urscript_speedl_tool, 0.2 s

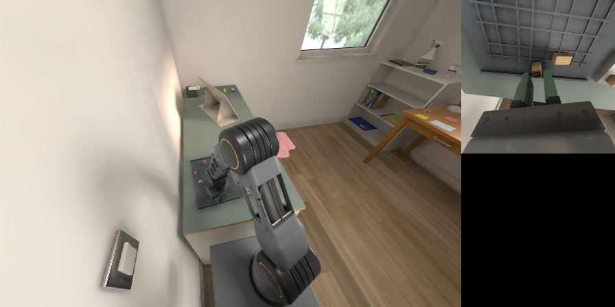R -58 696 380, 0 100 1, 83 0 56, 21. Base. Head -11 46. Camera 746, 0 72 70, 100 0 0

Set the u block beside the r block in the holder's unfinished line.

speedl(in_tool([-0.003, 0.001, 0.038, 0.00, 0.00, 0.00]), a=5)
rq_move(198)
set_base([0.000, 0.000, 0.00])
set_head([0.00, 0.00])
